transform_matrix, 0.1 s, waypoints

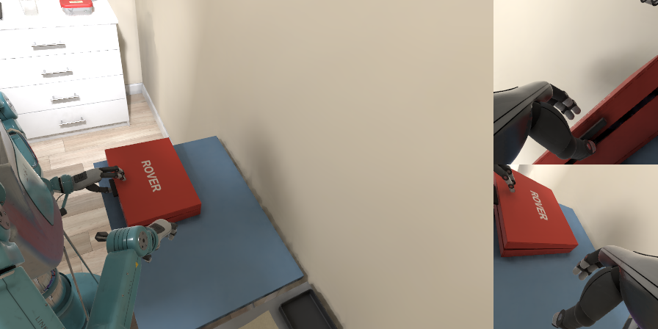R 339 -209 154, 1 0 -100, 89 46 0, 70, tips 15 4 124, 21 89 125, 4 90 125. L 333 125 72, 76 -10 -64, -64 8 -77, 50, tips 15 -14 125, 21 -79 126, 4 -79 125. Base. Camera 180 -635 986, 49 49 -72, 81 -57 16
right matrix: -0.459 0.888 0.006 0.339 0.888 0.459 -0.002 -0.209 -0.004 0.005 -1.000 0.154; gripper: 0.070; thumb: 0.015 0.004 0.124; index: 0.021 0.089 0.125; middle: 0.004 0.090 0.125
left matrix: -0.130 -0.638 0.759 0.333 -0.992 0.083 -0.100 0.125 0.000 -0.766 -0.643 0.072; gripper: 0.050; thumb: 0.015 -0.014 0.125; index: 0.021 -0.079 0.126; middle: 0.004 -0.079 0.125
base: 0.000 0.000 0.000

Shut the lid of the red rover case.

right matrix: -0.462 0.887 0.006 0.339 0.887 0.462 -0.001 -0.209 -0.004 0.005 -1.000 0.153; thumb: 0.015 0.005 0.124; index: 0.021 0.090 0.125
left matrix: -0.130 -0.639 0.759 0.333 -0.992 0.084 -0.099 0.125 -0.001 -0.765 -0.644 0.068; gripper: 0.048; thumb: 0.014 -0.017 0.125
